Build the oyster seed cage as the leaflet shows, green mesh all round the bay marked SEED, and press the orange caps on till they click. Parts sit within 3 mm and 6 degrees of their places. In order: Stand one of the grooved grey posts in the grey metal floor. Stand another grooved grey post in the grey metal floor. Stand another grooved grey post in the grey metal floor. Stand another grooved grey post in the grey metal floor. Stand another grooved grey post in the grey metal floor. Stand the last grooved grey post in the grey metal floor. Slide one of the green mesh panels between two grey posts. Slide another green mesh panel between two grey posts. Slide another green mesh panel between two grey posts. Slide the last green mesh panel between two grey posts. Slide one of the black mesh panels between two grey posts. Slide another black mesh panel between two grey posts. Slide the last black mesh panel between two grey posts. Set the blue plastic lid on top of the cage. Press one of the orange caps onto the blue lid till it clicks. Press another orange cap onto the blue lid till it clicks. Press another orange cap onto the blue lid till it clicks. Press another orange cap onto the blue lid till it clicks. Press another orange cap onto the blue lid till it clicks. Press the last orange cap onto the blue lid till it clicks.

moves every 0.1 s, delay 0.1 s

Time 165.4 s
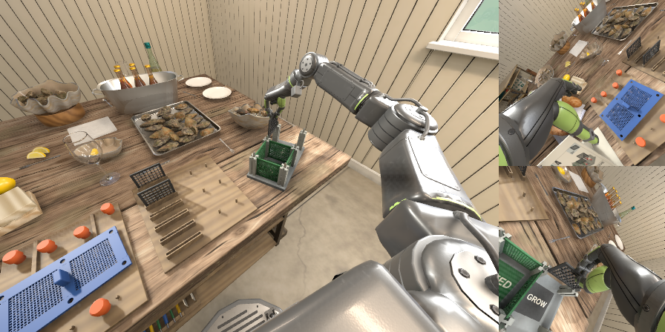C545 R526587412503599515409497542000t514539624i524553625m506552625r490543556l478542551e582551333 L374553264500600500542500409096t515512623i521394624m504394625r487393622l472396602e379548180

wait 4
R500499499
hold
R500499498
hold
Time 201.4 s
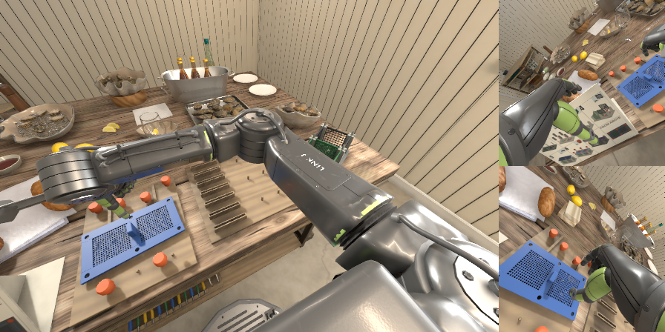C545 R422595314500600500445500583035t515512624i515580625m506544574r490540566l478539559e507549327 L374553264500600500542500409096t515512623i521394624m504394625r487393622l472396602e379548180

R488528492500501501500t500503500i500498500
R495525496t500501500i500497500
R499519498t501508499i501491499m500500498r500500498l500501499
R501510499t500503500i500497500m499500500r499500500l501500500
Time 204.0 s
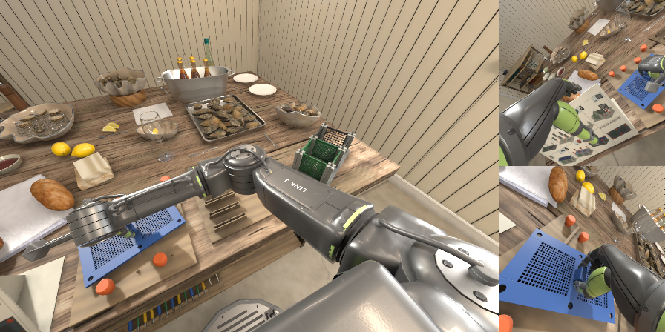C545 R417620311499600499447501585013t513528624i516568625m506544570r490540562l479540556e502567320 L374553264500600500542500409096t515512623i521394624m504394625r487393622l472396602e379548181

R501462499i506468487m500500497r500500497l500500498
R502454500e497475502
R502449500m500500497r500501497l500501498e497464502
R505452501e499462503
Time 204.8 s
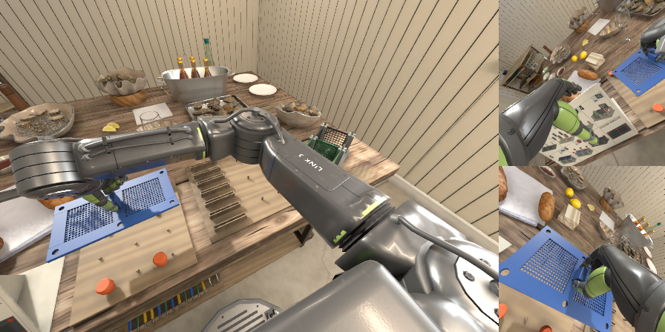C545 R423588314499600499445500584013t516528624i515568625m506544564r490541557l478541552e505549325 L375553264500600500542500409096t515512623i521394624m504394625r487393622l472396602e380549181

R544497525500498500500r499501499
R546499526500497500500
R546499525500497500500e548500517
R546499525500498499500
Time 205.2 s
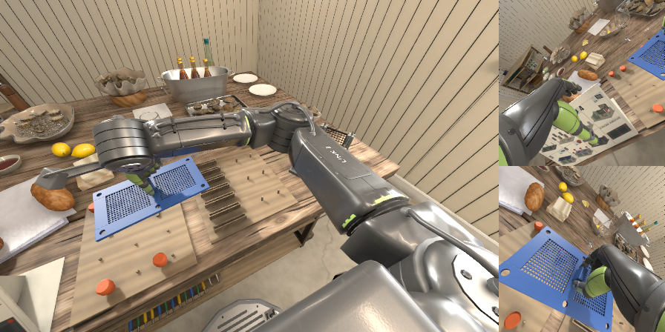C545 R441587325499600499442500582014t516528624i515568625m506545563r490542556l478541551e523550334 L374553264500600500542500409096t515512623i521394624m504394625r487393622l472396602e379548180

R546498525500498499500
R546499526500497500500
R547499526500497500500
R547499526500498499500
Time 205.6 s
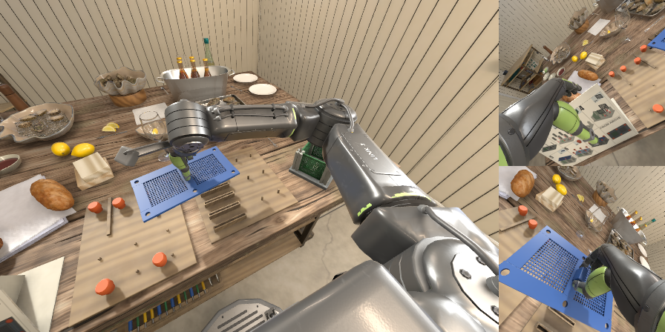C545 R461587337499600500439500579014t516528624i515568625m506545563r490542556l478541551e546551339 L374553264500600500542500409096t515512623i521394624m504394625r487393622l472396602e379548180

R546499526499498499500e553500495
R546499525500497500500t502532487r500501499
R547498526500497500500
R547499526500498499500
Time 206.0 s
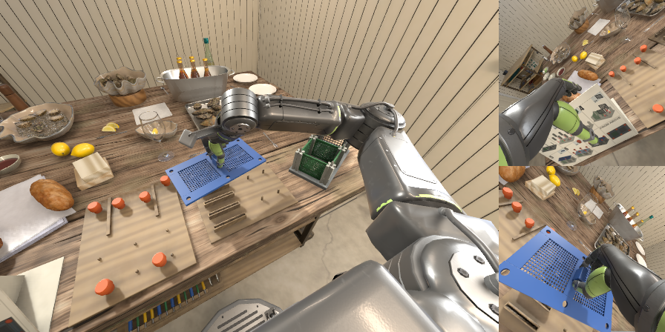C545 R481587348499600500436500577014t516528624i515568625m506545563r490543556l478541551e569552337 L374553264500600500542500409096t515512623i521394624m504394625r487393622l472396602e379548180

R546499526500498499500
R546499525500498500500
R547498526500498500500e539498478
R547499526500497500500e534495478
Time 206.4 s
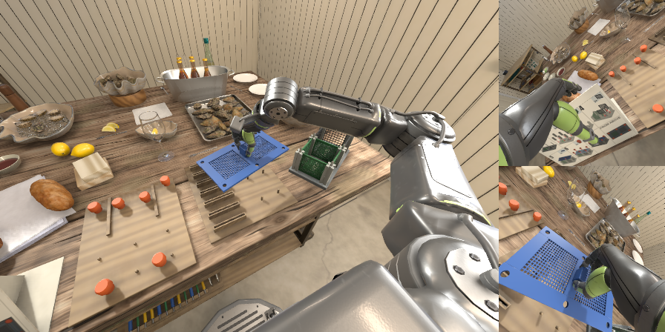C545 R501587359500600500434500575014t515528624i515568625m506545563r490543556l478541551e589553329 L374553264500600500542500409096t515512623i521394624m504394625r487393622l472396602e379548180

R547499526500497500500
R546500525500498500500
R546499525500498499500
R546499526500497499500
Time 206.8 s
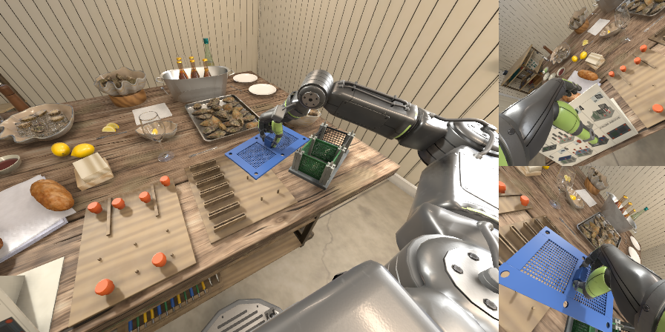C545 R521587371500600499431500572014t515528624i515568625m506545563r490543556l478541551e602552320 L374553264500600500542500409096t515512623i521394624m504394625r487393622l472396602e379548180

R546499526500497500500
R546499525500497500500
R546499525
R545499525500498499500
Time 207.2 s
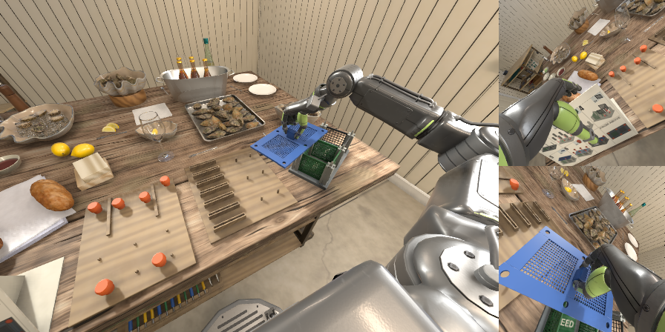C545 R541587383499600499428500569014t515528624i515568625m506545563r490543556l478541551e608552314 L374553264500600500542500409096t515512623i521394624m504394625r487393622l472396602e379548180

R545499525500497499500
R545499525501497500500
R545500525501497500500
R544499525500497499500e492496510
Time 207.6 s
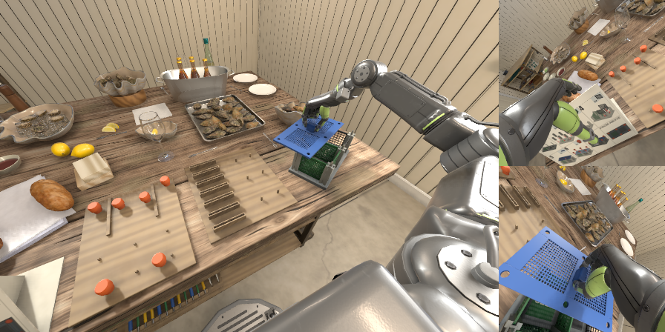C545 R561587394499600500425500566014t515528624i515568625m506545563r490543556l478541551e609552313 L374553264500600500542500409096t515512623i521394624m504394625r487393622l472396602e379548180

R542500523500498499500e487498514
R539500522500498499500e484499516
R535505519500498499500e482498517
R525505514
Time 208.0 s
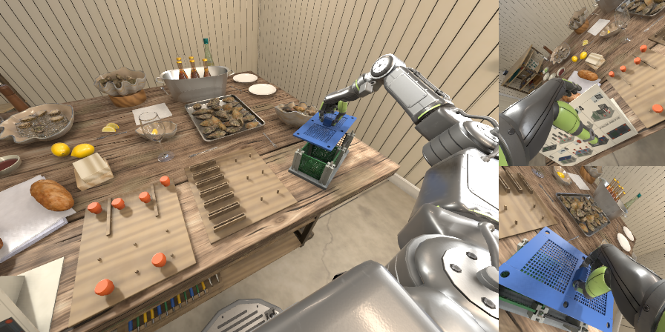C545 R579588405500600500423500564014t515528624i515568625m506545563r490543556l478541551e604552318 L374553264500600500542500409096t515512623i521394624m504394625r487393622l472396602e378548180

R516508508
R508505503500499499500
hold
hold
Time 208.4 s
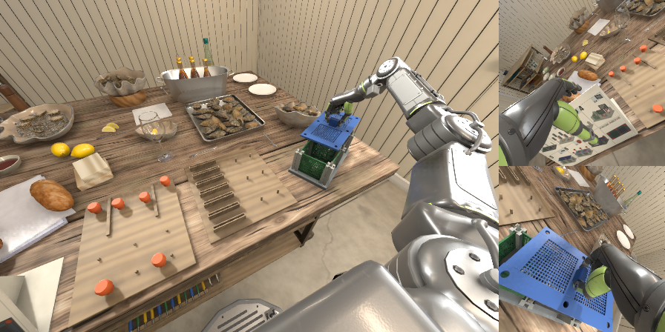C545 R585591408500600500422500562014t515528624i515568625m506545563r490543556l478541551e598552323 L374553264500600500542500409096t515512623i521394624m504394625r487393622l472396602e378548180

hold
hold
hold
R499498500
hold
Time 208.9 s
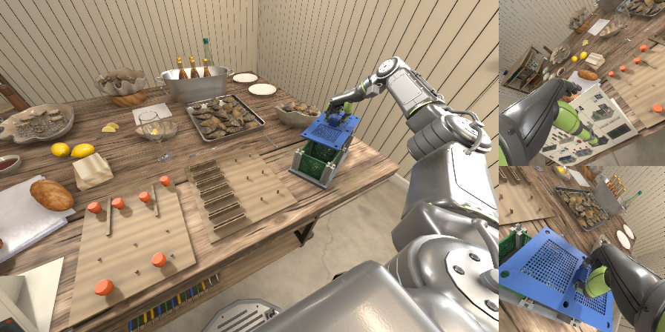C545 R585591408500600500422500562014t515528624i515568625m506545563r490543556l478541551e598552323 L374553264500600500542500409096t515512623i521394624m504394625r487393622l472396602e378548180

hold
hold
R497498494500500501500
R494499488
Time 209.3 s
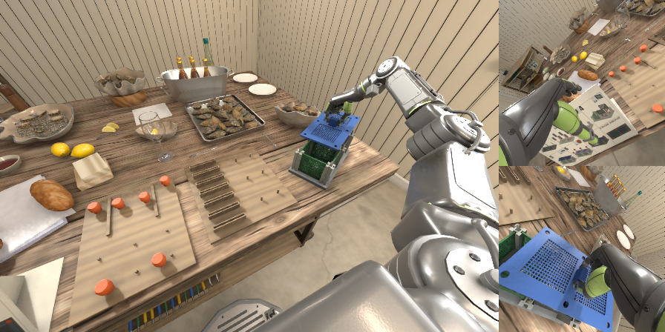C545 R585591408500600500422500562014t515528624i515568625m506545563r490543556l478541551e598552323 L374553264500600500542500409096t515512623i521394624m504394625r487393622l472396602e379548180

R493499482
R491499478
R490500478500499501500
R491501480
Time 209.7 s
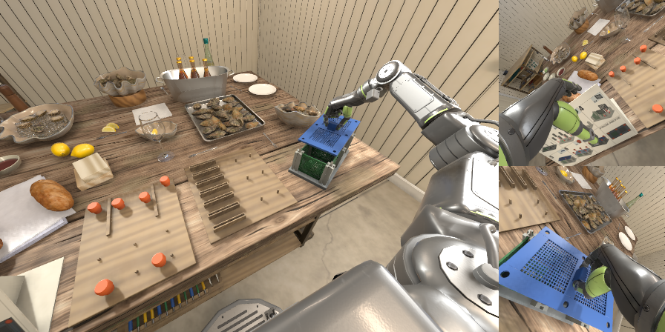C545 R581591400500600500422500562014t515528624i515568625m506545563r490543556l478541551e606553316 L374553264500600500542500409096t515512623i521394624m504394625r487393622l472396602e378548180

R493502485500500501500
R495503489
R497502494
Rt502532487i506467486
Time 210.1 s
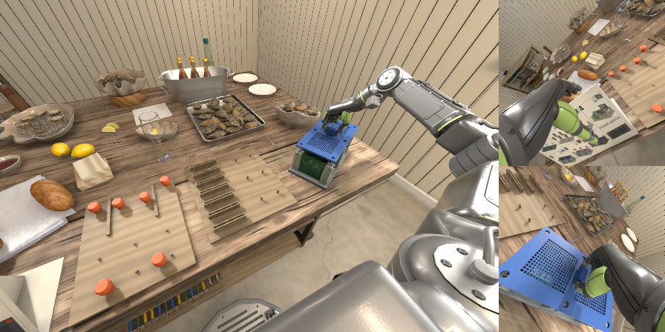C545 R579593394499600500422499562014t515528624i515568625m506545563r490543556l478541551e612553310 L374553264500600500542500409096t515512623i521394624m504394625r487393622l472396602e378548180

R500499500500500501500
hold
hold
hold
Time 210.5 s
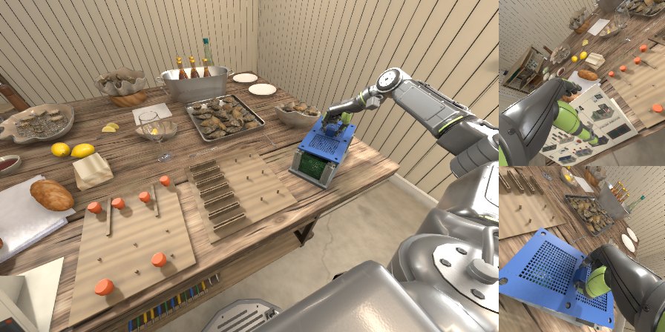C545 R578593394498600499422499562013t513528624i516568625m506545563r490543556l478541551e612553309 L374553264500600500542500409096t515512623i521394624m504394625r487393622l472396602e378548180

R500500499500503500500
R499501499500506500500
R500503499
R500504499
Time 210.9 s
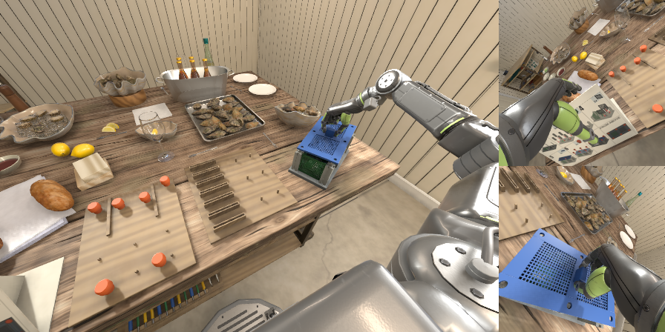C545 R578594394498600499425499566013t513528624i516568625m506545563r490543556l478541551e613553308 L374553264500600500542500409096t515512623i521394624m504394625r487393622l472396602e378548180

R500504500t506532487
R500505500500500499500
R500499500500500500500
hold
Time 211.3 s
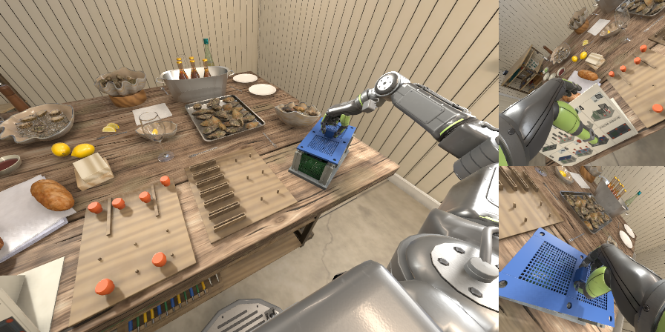C545 R579595395498600500425498566013t513528624i516568625m506545563r490543556l478541551e613553309 L374553264500600500542500409096t515512623i521394624m504394625r487393622l472396602e379548180

hold
hold
hold
Rt506532487
R499498499500500499500
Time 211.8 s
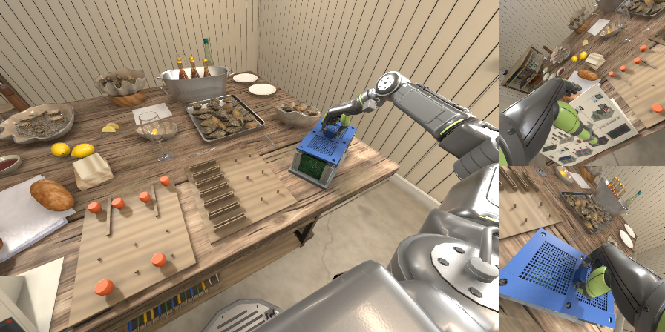C545 R579595394498600500425498566014t513528624i516568625m506545563r490543556l478541551e613553308 L374553264500600500542500409096t515512623i521394624m504394625r487393622l472396602e378548180

R500496499499502499500
R500493498499503500500
hold
R500497499
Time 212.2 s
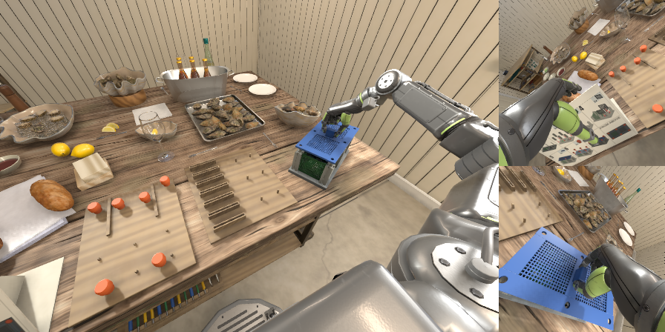C545 R579594394498600499427499568014t515528624i516568625m506545563r490543556l478541551e613553308 L374553264500600500542500409096t515512623i521394624m504394625r487393622l472396602e378548180

hold
hold
hold
R499500499t506532487i504468487
R499501499501498500500
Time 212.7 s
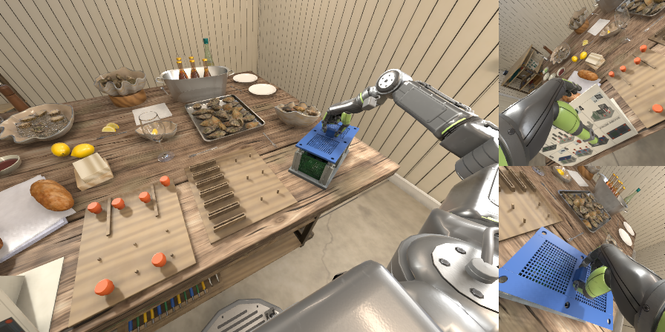C545 R579593394498600499427500568014t515528624i516568625m506545563r490543556l478541551e613553308 L374553264500600500542500409096t515512623i521394624m504394625r487393622l472396602e378548180

R499502499
R500503500
R500504500
R500504499
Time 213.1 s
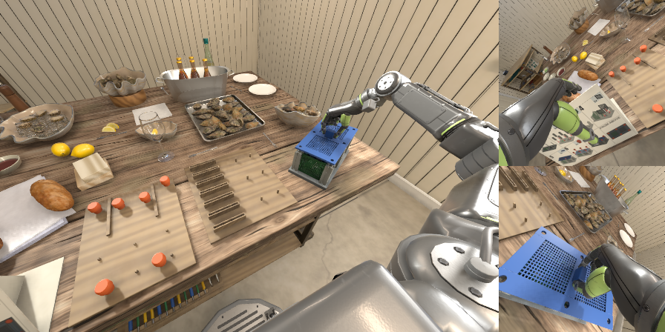C545 R579595394498600500426499567014t516528624i518568625m506545563r490543556l478541551e613553308 L374553264500600500542500409096t515512623i521394624m504394625r487393622l472396602e378548180

R499505499500499499500
R499506499
R498505499
R499504498
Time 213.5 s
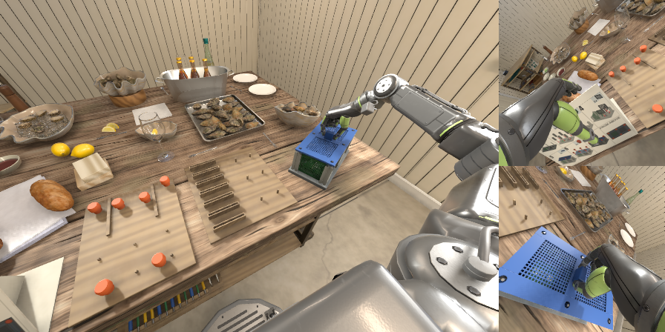C545 R579597394499600500425499566013t516528624i518568626m506545563r490543556l478541551e613553308 L374553264500600500542500409096t515512623i521394624m504394625r487393622l472396602e378548180

R499504499
R499504499t506532487i503467486
hold
hold
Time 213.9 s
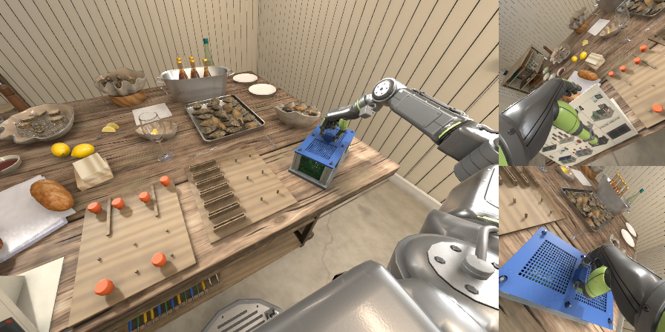C545 R579599394499600500425499566013t515528624i517568625m506545563r490543556l478541551e613554308 L374553264500600500542500409096t515512623i521394624m504394625r487393622l472396602e378548180

R499500499
hold
Rt506528489i503472489
Rt503512497i501488497
R500498499t500499500i501501500
R500497499t501498500i502503500
R500496499t501496500i501504500
